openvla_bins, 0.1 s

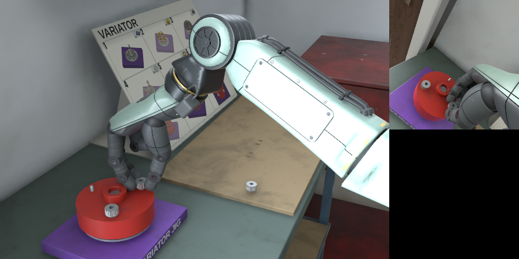R -84 79 727, 0 90 43, -93 -16 33, 10, tips 20 41 148, 31 70 149, 8 72 149, -13 49 74. Camera 1278, 0 -90 -43

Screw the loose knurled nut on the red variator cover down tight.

128 128 128 128 145 136 0 128 128 128 128 128 128 128 128 128 128 129 127
